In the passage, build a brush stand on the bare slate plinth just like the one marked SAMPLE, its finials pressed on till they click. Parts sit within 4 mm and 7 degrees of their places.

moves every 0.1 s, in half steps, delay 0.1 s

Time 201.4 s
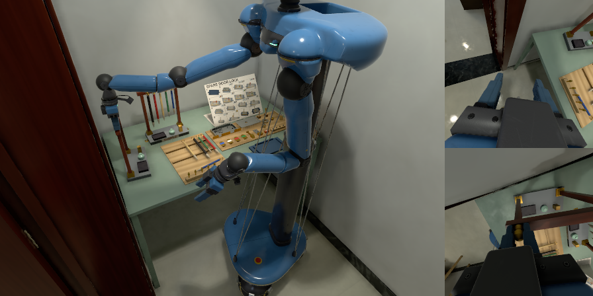C538 R374677517498600499464500593020e452621536 L477699431434575508500489599062e582679463

R502488500
R504486500
R504490500
hold
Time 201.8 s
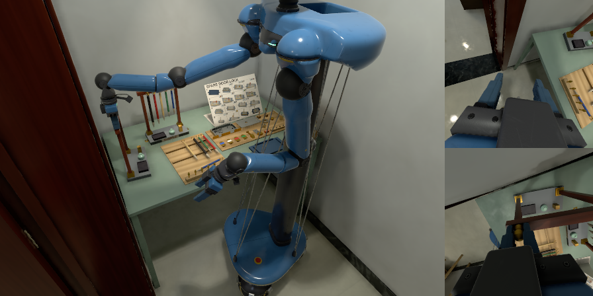C538 R374676517498600499464500593020e452621536 L476698431434575508500489599062e582679463

hold
hold
hold
hold
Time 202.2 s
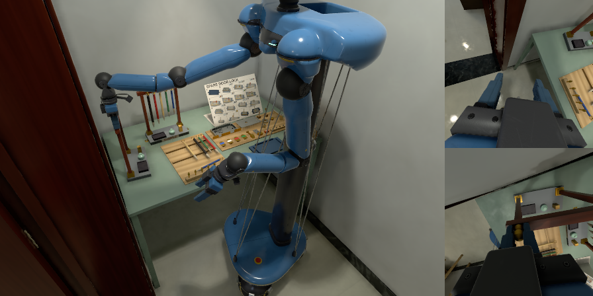C538 R374676517499600499464500593020e452621536 L476699431434575508500489599062e582679463

R502494500
hold
hold
R500498500
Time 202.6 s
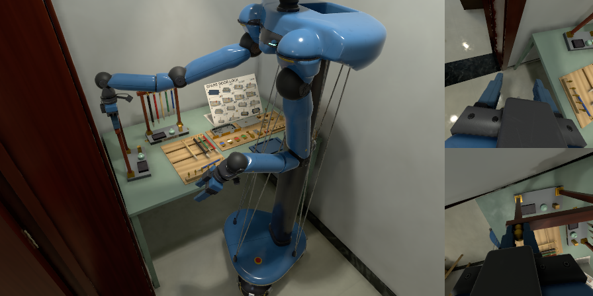C538 R374675517499600499464500593020e452621536 L476699431434575508500489599062e582679463

hold
hold
R502502500
R502506500
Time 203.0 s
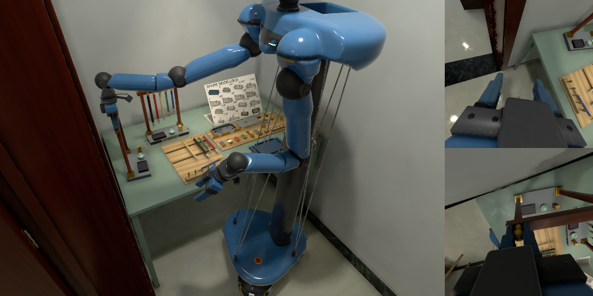C538 R374676517499600499464500593020e452621536 L476699431434575508500489599062e582679463

R502506500
R500506500
hold
hold
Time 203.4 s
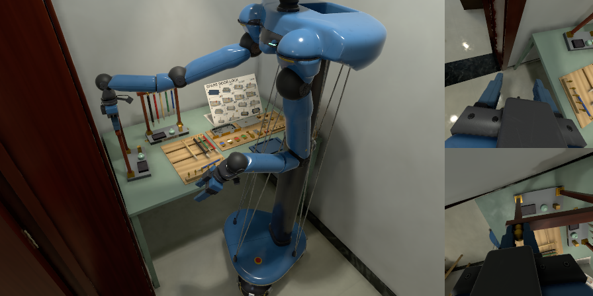C538 R374677517499600499464500593020e452621536 L476699431434575508500489599062e582679463

hold
R502498500500500500516
hold
hold
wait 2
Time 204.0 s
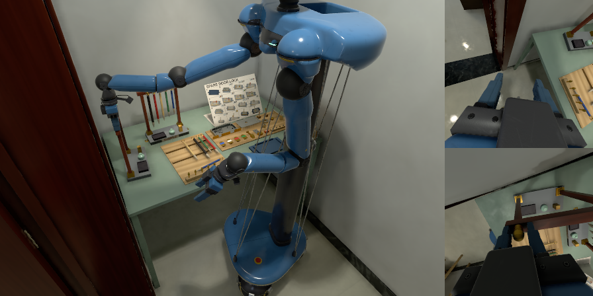C538 R374677517499600499464500593036e452621536 L476699431434575508500489599062e582679463

hold
R500494500
R500482502
R500468502
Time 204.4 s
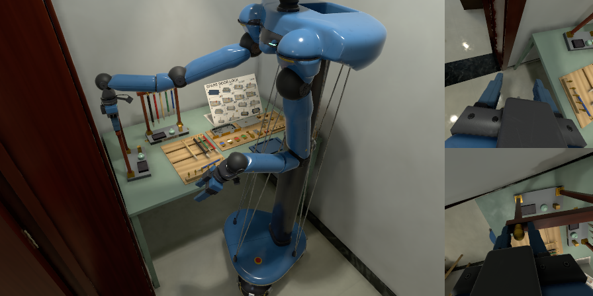C538 R374675517499600499464500593036e452621536 L476699431434575508500489599062e582679463

R502456500
R504448498496502502500
R506440497489508507500
R512454503483512512500
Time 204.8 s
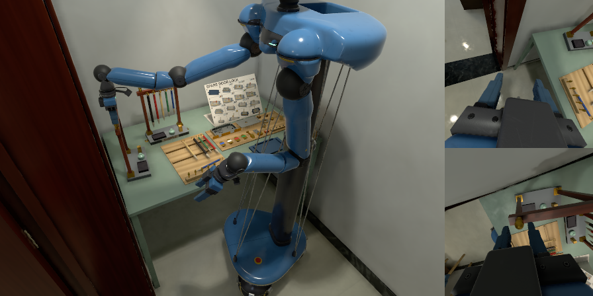C538 R374664517496600495466503594036e453623537 L476699431434575508500489599062e582679463

R519482508479514514500
R530510517477514513500
R543530527479514510500
R556546532481512508500
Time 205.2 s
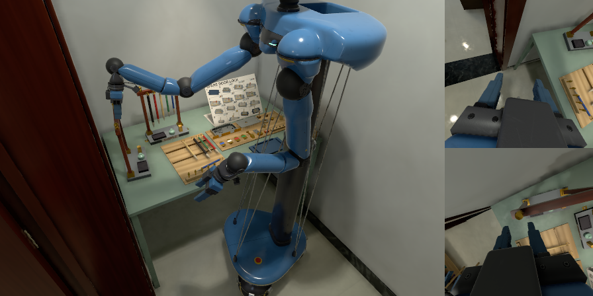C538 R381665520484597481476515596036e461642544 L476699431434575508500489599062e582679463

R564558533485510506500
R570566529490508503500
R571572522496506498500
R570576513500504496500
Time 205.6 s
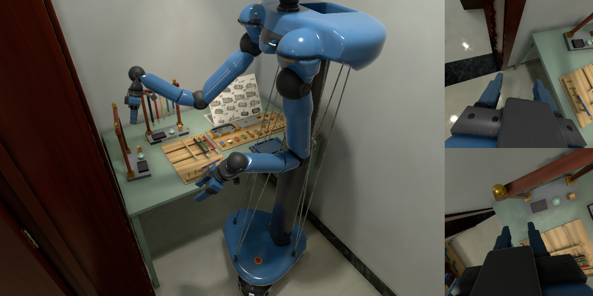C538 R394677526480595474481522596036e474657549 L476698431434575508500489599062e582679463

R571576504503500494500
R572576496505496491500
R569576490509494489500
R571574484511492489500
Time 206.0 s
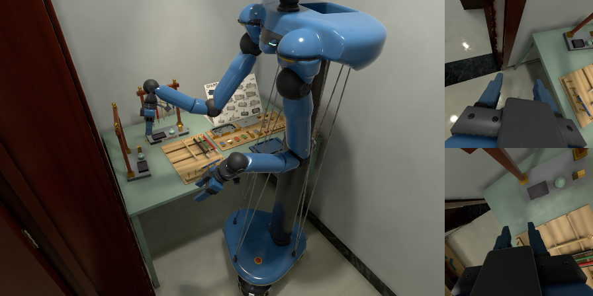C538 R409694527485596477481520596036e489669550 L476699431434575508500489599062e582679463

R574572478511490491500
R576570476513488493500
R576566474513486493500
R575562472513484493500
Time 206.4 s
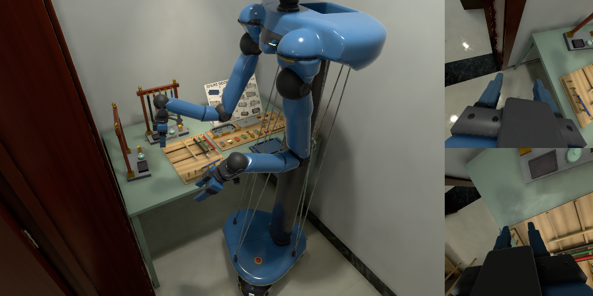C538 R428711521494599486473511596036e506676549 L476699431434575508500489599062e582679463

R577560471513482493500
R580560473511480495500
R580560473512480497500
R574564476510480497500
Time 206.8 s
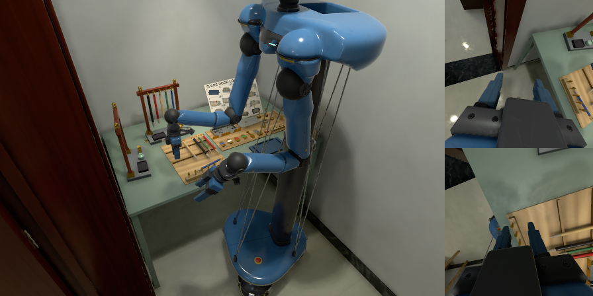C538 R445725515499600496460503591036e518680549 L476699431434575508500489599062e582679463

R566572479508482497500
R547564485506486499500
R519542494
R504520500
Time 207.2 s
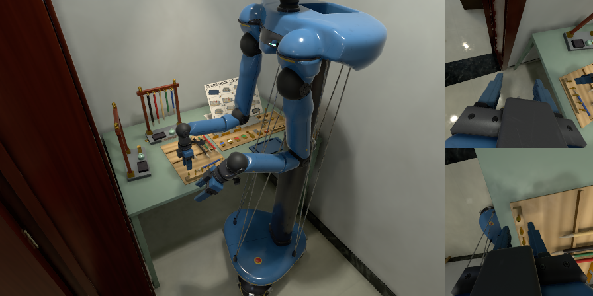C538 R455738511500600501451499587036e525681550 L477698431434575508500489599062e582679463

R500508500
hold
R500498500
hold
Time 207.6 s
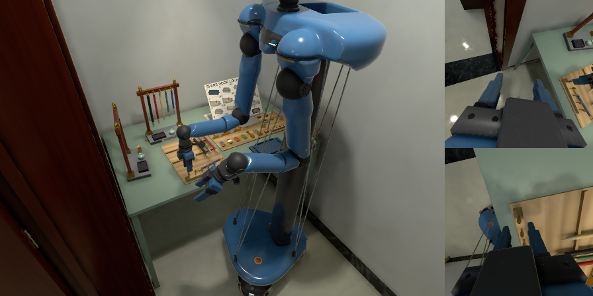C538 R455739511500600500451500587036e525681550 L476699431434575508500489599062e582679463

R500508500
R500524500
R500536502
R500540502
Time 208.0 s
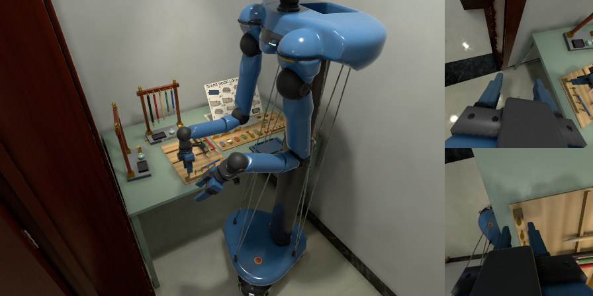C538 R455744512500600500451500587036e525681550 L476699431434575508500489599062e582679463

R500538500
R500532500
R500520500
R500508500
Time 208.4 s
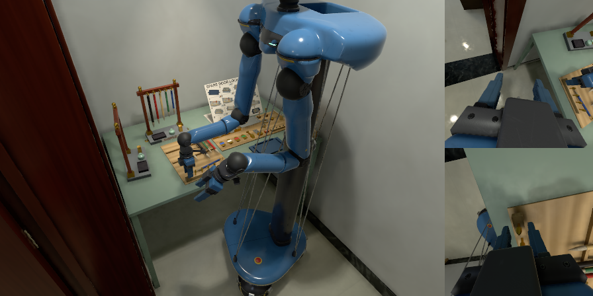C538 R455751512500600500451500587036e524681550 L476699431434575508500489599062e582679463

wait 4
R500500500
hold
hold
R500500500500500500464
hold
hold
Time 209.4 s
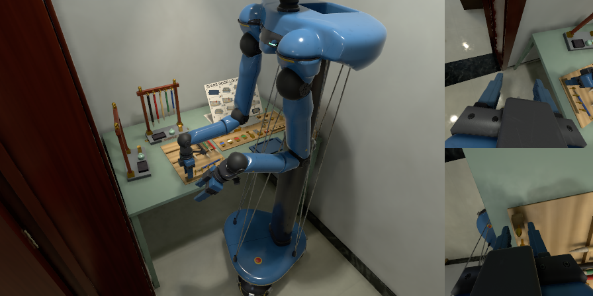C538 R455751512500600500451500587032e524681550 L476699431434575508500489599062e582679463

hold
hold
hold
hold
R500492500
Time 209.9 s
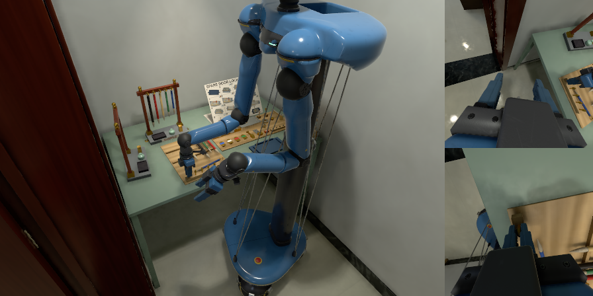C538 R455751512500600500451500587011e524681550 L476699431434575508500489599062e582679463

R500484500
R500478500
R500474500
R500468500
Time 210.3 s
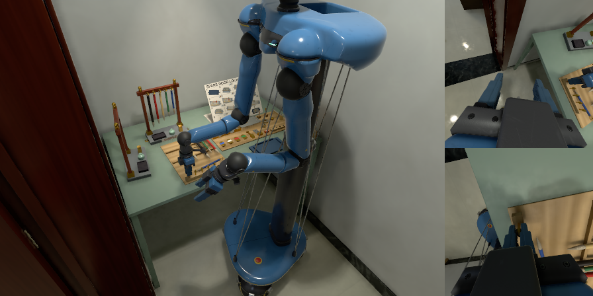C538 R455748512500600500451500587011e525681550 L476699431434575508500489599062e582679463

R494464501498500500500
R462460504493502513500
R429456510489504525500
R417454513485504530500
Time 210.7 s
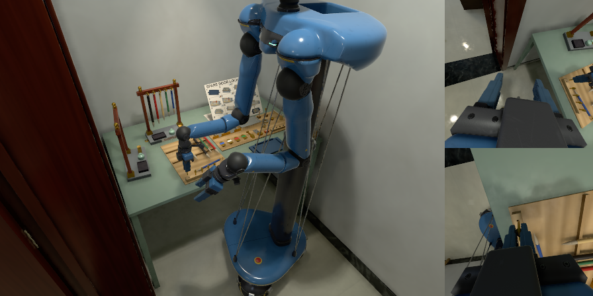C538 R449739512493600497452500588011e524681551 L476699431434575508500489599062e582679463

R417452517483504532500
R420450521485504532500
R424448524485504532500
R429446528486502534500
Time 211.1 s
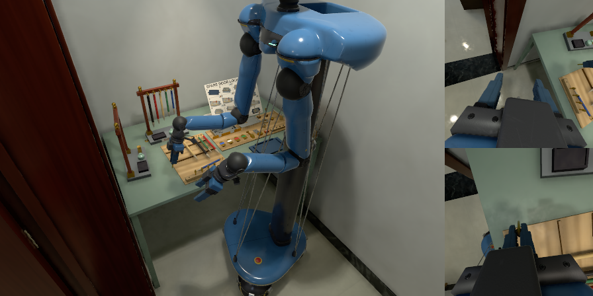C538 R431729516470594486454499589011e524681552 L476699431434575508500489599062e582679463

R435444531488502534500
R441442533488502534500
R445442534485500532500
R454444535485500532500
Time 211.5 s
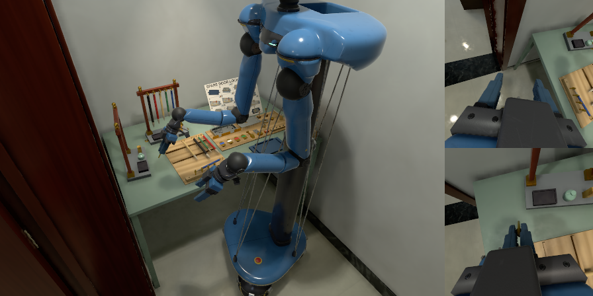C538 R417716523448582477456497590011e525681554 L476699431434575508500489599062e582679463

R460444535485500532500
R467446532483500532500
R473450529483498532500
R481456524481498530500
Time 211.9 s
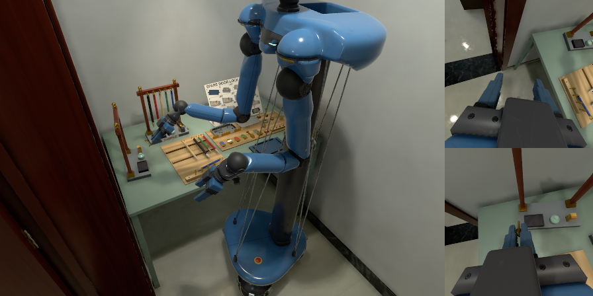C538 R409704531430564467456498590011e528682556 L476699431434575508500489599062e582679463

R482458518479498530500
R483462512481498528500
R485466506481498528500
R478468502479500530500
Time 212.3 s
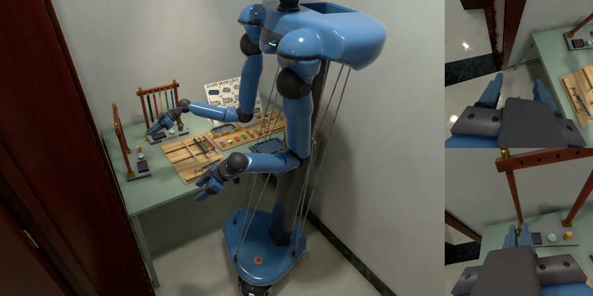C538 R405695534419541458454501589011e532682557 L476698431434575508500489599062e582679463

R472470501481502530500
R464466498483506530500
R455464495485510530500
R442462488491514529500
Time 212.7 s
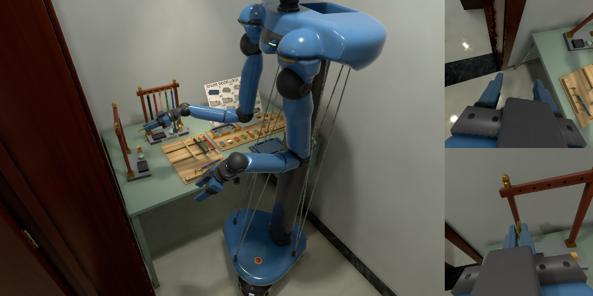C538 R397688534411516457456503590011e529682557 L476698431434575508500489599062e582679463

R434460483495514525500
R444474482498510514500
R460492484
R479498492
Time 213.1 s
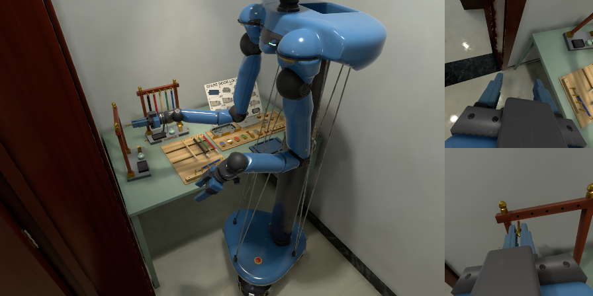C538 R385682531407501464464500593011e519680556 L476699431434575508500489599062e582679463

hold
R502500500
hold
R500498498500500500509
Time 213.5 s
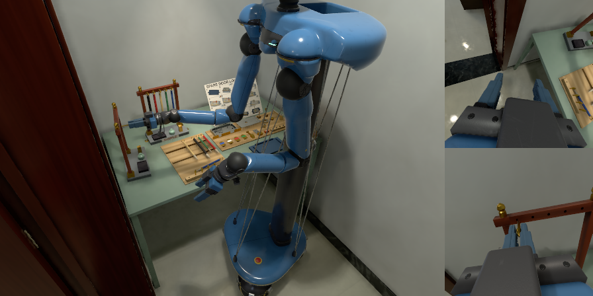C538 R383681530407501464464500593011e518680556 L476699431434575508500489599062e582679463

R496498496
R493498493
R493498495
R492498497
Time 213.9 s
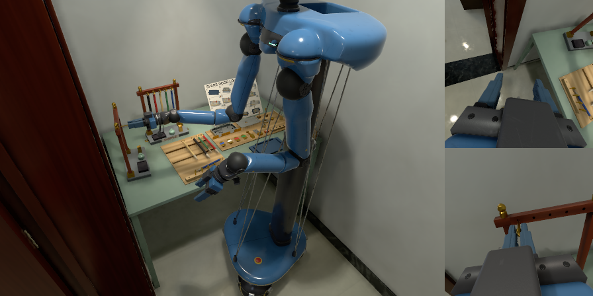C538 R382681529407501464464500593011e517680555 L476699431434575508500489599062e582679463

R487500495500500498500
R485500494
R481500492502500498500
R479498490502500498500
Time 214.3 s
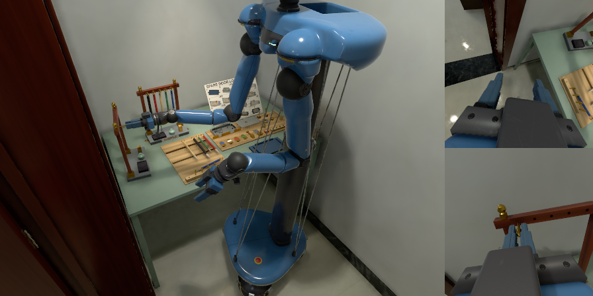C538 R380681528407501464464501593011e514679555 L476698431434575508500489599062e582679463

R481498492502500496500
R485498496501500494500
R496500498502500498500
R506500503500500502500
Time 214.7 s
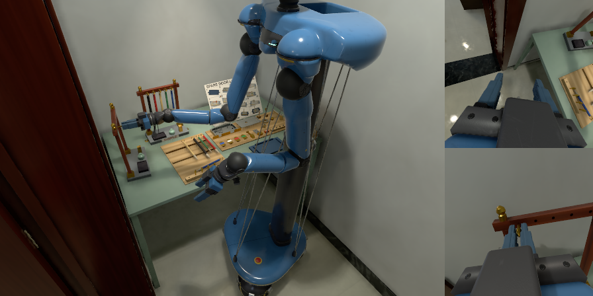C538 R375681526407505464464500593011e510678554 L476699431434575508500489599062e582679463

R513500505498500504500
R513500507498500504500
R509500505498500504500
hold
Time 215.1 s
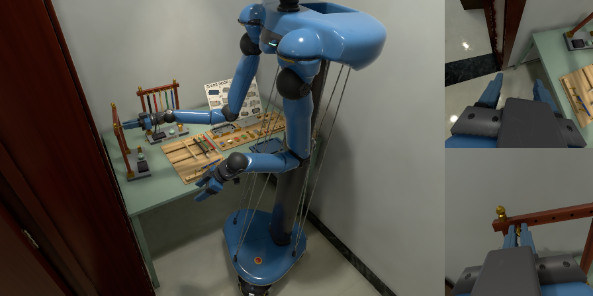C538 R378681528407502464464500593011e512679555 L476699431434575508500489599062e582679463

hold
hold
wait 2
R502498498
hold
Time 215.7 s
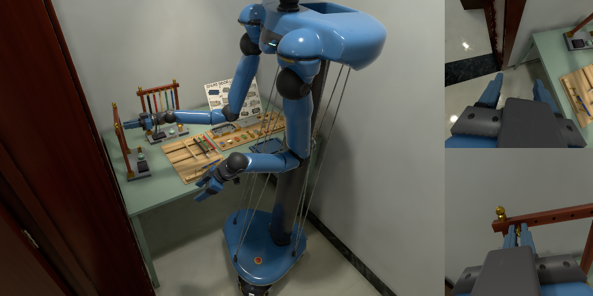C538 R378681528407501464464500593011e512679555 L476699431434575508500489599062e582679463

hold
hold
R500500500500500500525
hold
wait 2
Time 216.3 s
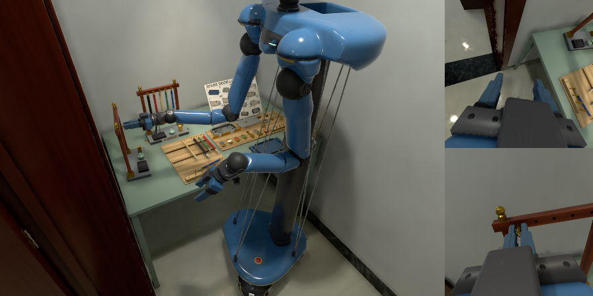C538 R378681527407502464464500593015e512679555 L476699431434575508500489599062e582679463

hold
hold
R506500501
R519498506
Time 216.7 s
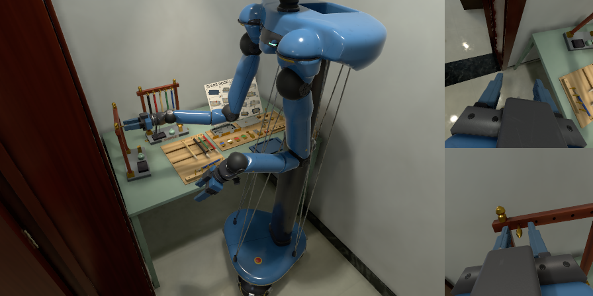C538 R378681527407502464464500593036e513679555 L476699431434575508500489599062e582679463

R531498511
R540498516
R554508518502498496500
R572522516507494487500
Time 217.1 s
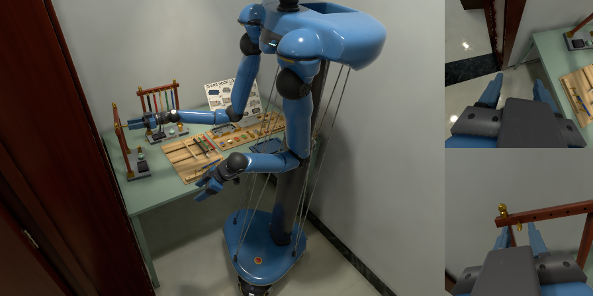C538 R385681530407502464464500593036e522681556 L476699431434575508500489599062e582679463

R576530512512492479500
R567534505513492472500
R553530502515494470500
R545524503517498470500
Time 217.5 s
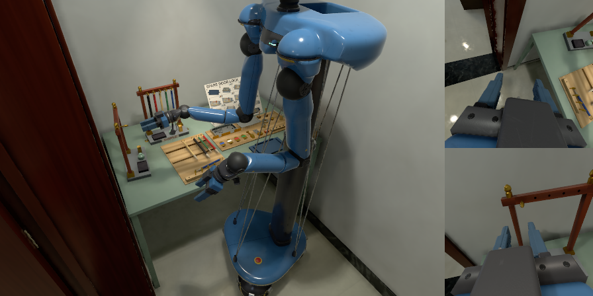C538 R401688532411521460459499591036e533682557 L477698431434575508500489599062e582679463

R539520504519500470500
R536516502519502470500
R536516498519502470500
R537522490519500470500
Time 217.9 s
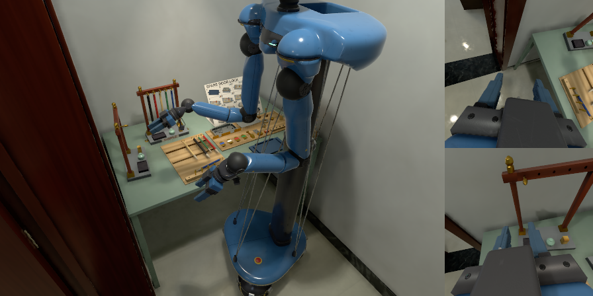C538 R410692533419546465459496591036e536682557 L476699431434575508500489599062e582679463

R538530484517500470500
R540538478515498468500
R543546473513496468500
R547552471513494468500
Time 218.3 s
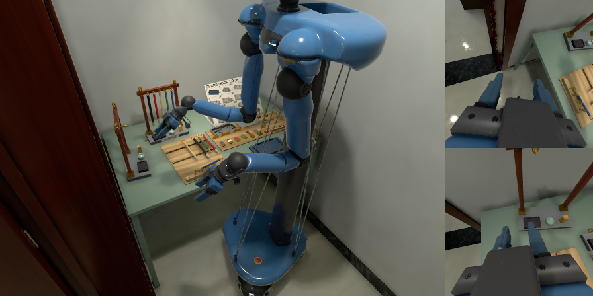C538 R419699529432568472457494590036e534682556 L476699431434575508500489599062e582679463

R551556470512494466500
R555558472510496467500
R559558473510496467500
R564558475512496466500
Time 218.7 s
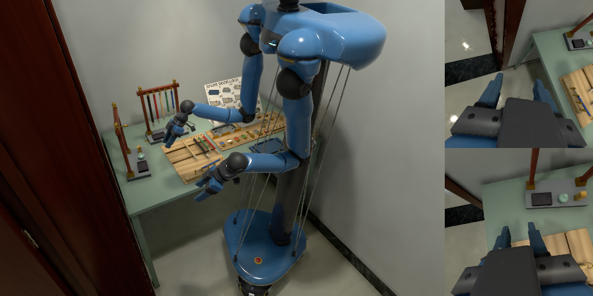C538 R430712523452585477453498588036e533682556 L476699431434575508500489599062e582679463

R566556479512496466500
R569554482513498468500
R573552484515498468500
R577550488517498468500
